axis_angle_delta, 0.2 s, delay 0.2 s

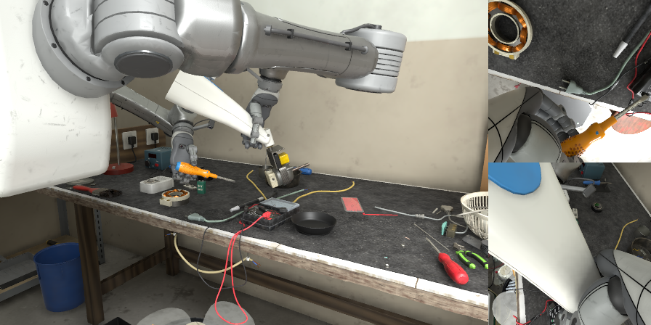R 596 -80 227, -43 -18 -89, 57 71 -42, 3, tips 18 43 130, 25 66 133, 6 59 131, -10 66 129. L 530 76 148, -61 -77 -17, 10 -29 95, 21, tips 15 -30 133, 25 -66 135, 7 -69 134, -11 -68 131. Camera -220 -582 389, 82 53 -22, 54 -84 -1

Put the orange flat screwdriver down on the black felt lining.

right position: 0.9 -6.4 3.6; rotation: -0.05 -0.10 -0.99 8.8; gripper: 0.0; thumb: -0.9 2.3 -1.1; index: -0.1 -1.0 -0.2; middle: 0.0 -0.3 -0.1; ring: 0.0 -0.8 -0.3
left position: 1.0 2.1 -2.1; rotation: 0.92 -0.37 -0.12 18.0; gripper: 0.7; thumb: -0.7 -3.7 -1.6; index: -0.2 1.5 -0.6; middle: -0.1 1.0 -0.4; ring: 0.0 0.7 -0.3
